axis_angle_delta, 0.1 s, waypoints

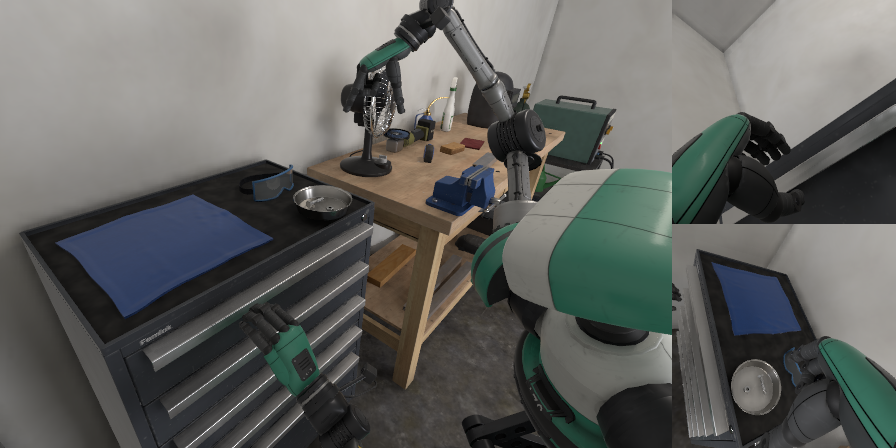R 383 -457 1236, 0 0 -100, 100 0 0, 72, tips 15 -12 123, 16 105 124, 6 44 74, -10 40 67, -21 39 60. L 603 -153 915, 70 -69 -16, -12 11 -99, 44, tips 15 -18 124, 21 -76 125, 4 -77 125, -12 -77 122, -28 -79 109. Camera 523 317 1398, -8 -86 -50, -100 7 4

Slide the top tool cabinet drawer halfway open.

right position: 0.0 0.0 0.0; gripper: 7.1; thumb: 0.0 0.0 0.0; index: 0.0 0.0 0.0; middle: 0.0 0.0 0.0; ring: 0.0 0.0 0.1; little: 0.0 0.0 0.0
left position: 2.1 -2.2 0.2; gripper: 4.1; thumb: 0.0 -0.2 0.0; index: 0.0 0.2 0.0; middle: 0.0 0.2 0.0; ring: 0.0 0.3 0.0; little: 0.0 0.2 0.0
